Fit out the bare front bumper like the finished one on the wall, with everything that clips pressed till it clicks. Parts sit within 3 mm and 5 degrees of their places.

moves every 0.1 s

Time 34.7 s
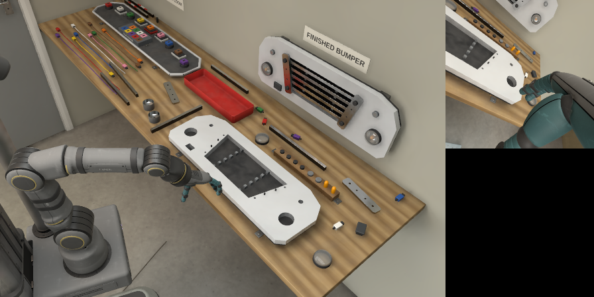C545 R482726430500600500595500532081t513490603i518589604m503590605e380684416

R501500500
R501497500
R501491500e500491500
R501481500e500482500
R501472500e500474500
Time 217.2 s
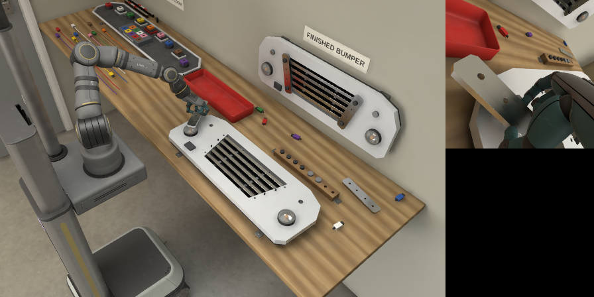C545 R474771568499600501595501468020t514517591i514560592m505538553e381690553

R541500423499522500500
R539500427499521500500
R535502434499519500500
R524510453500513500500
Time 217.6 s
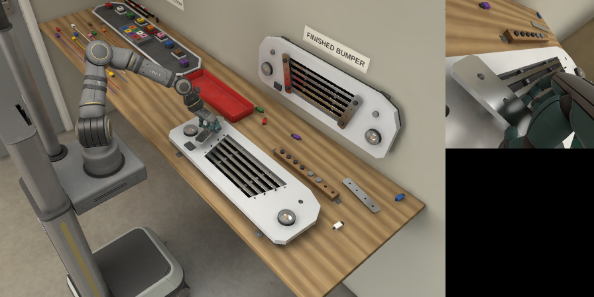C545 R487771544499600500584501446020t514517591i514560592m505538553e393690554

R514516473500508499500
R506515489
R502509496
hold
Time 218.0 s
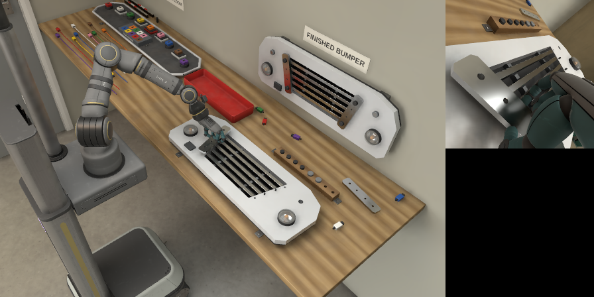C545 R490775537500600500580500441020t514517591i514560592m505538553e398692555

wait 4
R500500500
hold
hold
R500501500
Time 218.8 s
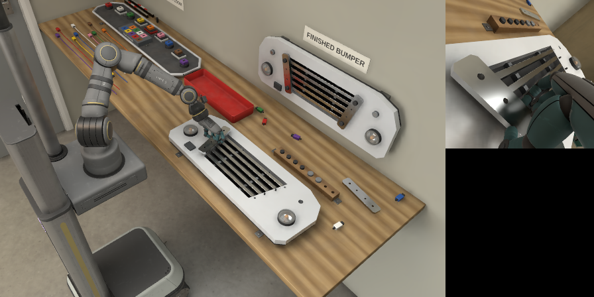C545 R490776537500600500580500441020t514517591i514560592m505538553e398692555

R500503500501500500500
R500504499
R501505499
R501505499
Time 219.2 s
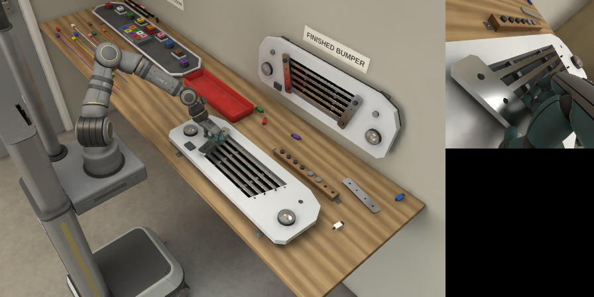C545 R490777537500600501580500441020t514517591i514560592m505538553e399692555

R501505500
R501505500
R500505499
R500505499
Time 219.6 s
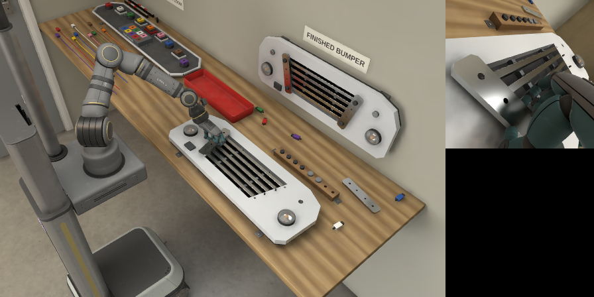C545 R490779537500600501580500441020t514517591i514560592m505538553e399693555

R500505499
R501504500
R501503500
hold
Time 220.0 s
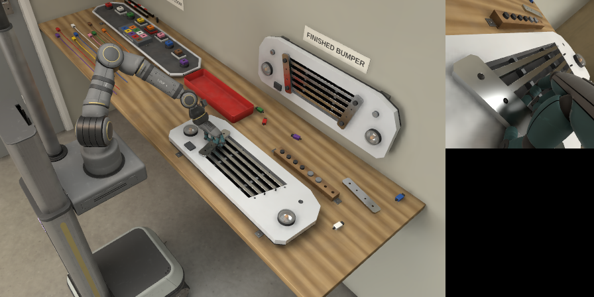C545 R490780537500600501580500441020t514517591i514560591m505538553e400693556

hold
Rt501507498i501492497
R500500500t500502499i500497499
Rt500499500i500501500
Rt500498500
Rt499497500i500502500
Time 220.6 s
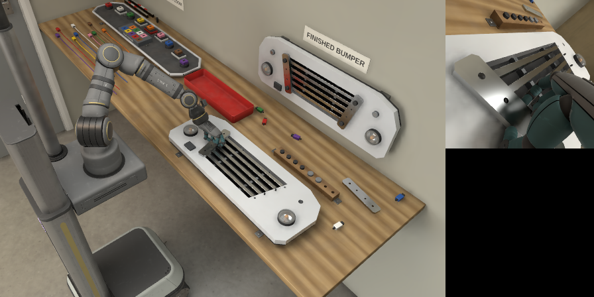C545 R490780537500600501580500441022t514515591i514562591m505538553e400693556

R501498500t500497500i500502500
R501490500t499495500i500504500
R502479499500499500500t500502500i500499500m500499510
R507468494500493500500i500497500
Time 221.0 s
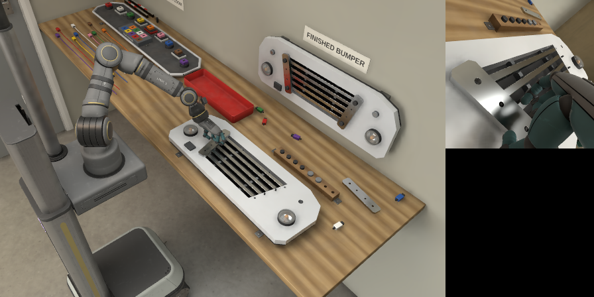C545 R490776537500600501581500441025t513513591i514564591m505537557e399692555

R513463487500485500500t501507499i500493499m500499507
R523471479500475500500t501503500i500498500m500500503
R529484472500468501500t500501499i500498499
R532494471500465500500t500504499i500495499m500500498
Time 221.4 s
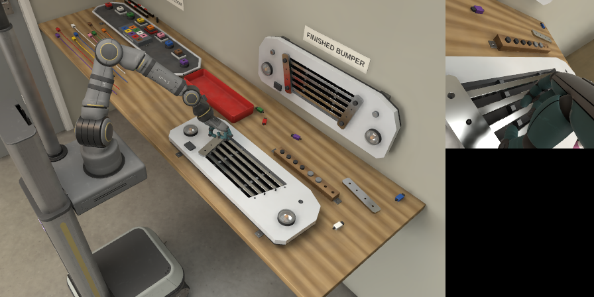C545 R497768530499600501594502465018t514517590i514560591m505536562e404681543

R532496472500466499500t500499500i500501500m500500501e543471432
R530496475500468498500t500500501e538480433
R528496475500470499500e534489435
R527496476500471499500e531496438
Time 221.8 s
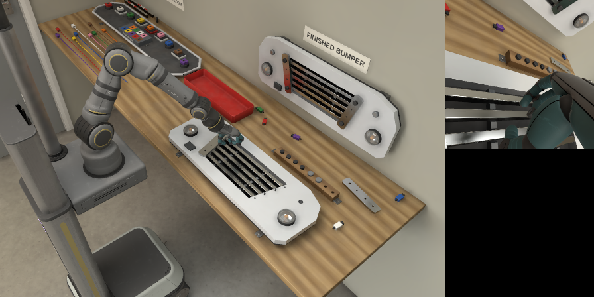C545 R505768523499600500600501497018t514518591i514560591m505536563e418673522

R529496474500470499500e529503442
R532497472500466499500
R534498470501464499500
R533498470501464499500
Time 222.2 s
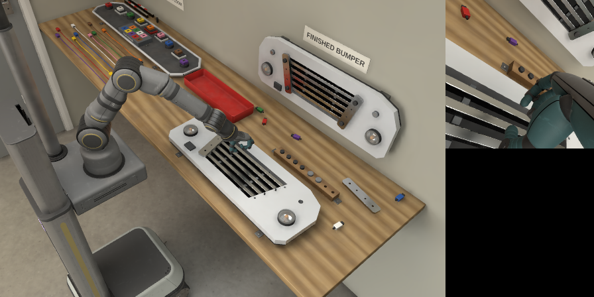C545 R516767513499600499593501537018t513518591i514561591m505536563e428675504

R529499474501468499500
R522500479501475499500
R515500486500483500500
R508500492500491500500
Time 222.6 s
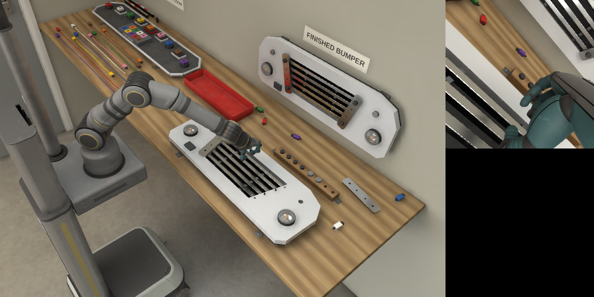C545 R524767506500600500579500561018t513518591i514561591m505536563e436682495

R503500497
hold
hold
hold
B504495500
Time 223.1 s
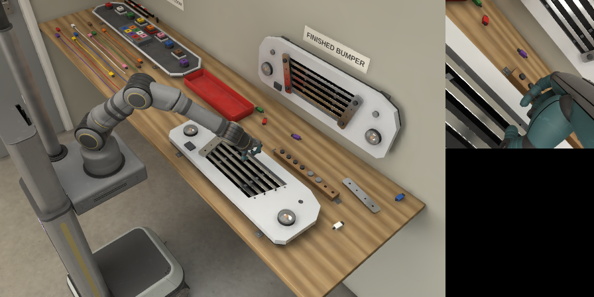C545 R524767506500600500578500562018t513518591i514561591m505536563e437683494

B511486500
B519476500
B527466500
B533458500
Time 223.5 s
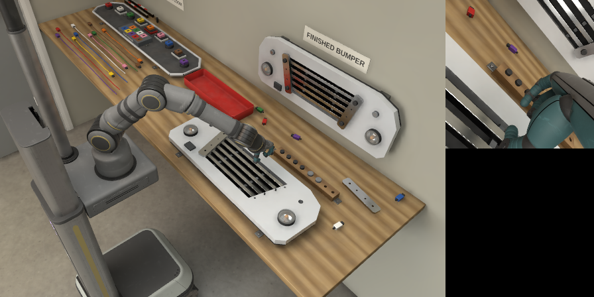C545 R538767503500600500578500562018t513518591i514561591m505536563e448683491

B537453500
B539450500
B540449501
B538451501
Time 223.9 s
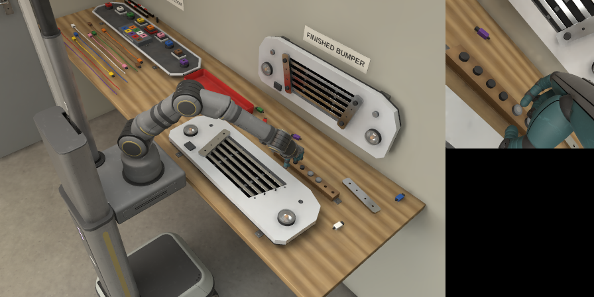C545 R564767496500600500578500562018t513518591i514561591m505536563e474683485

B535456500
B529462500
B523471500
B515481500
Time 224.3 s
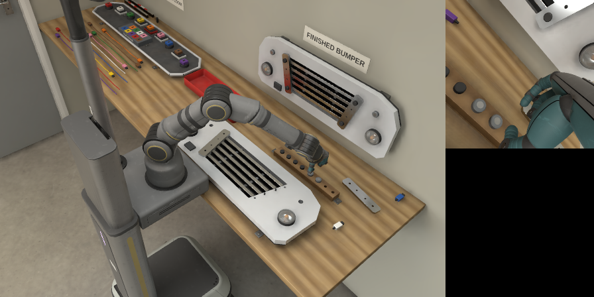C545 R583767492499600500578501562018t513518591i514561591m505536563e494683480

B507492500
hold
hold
hold
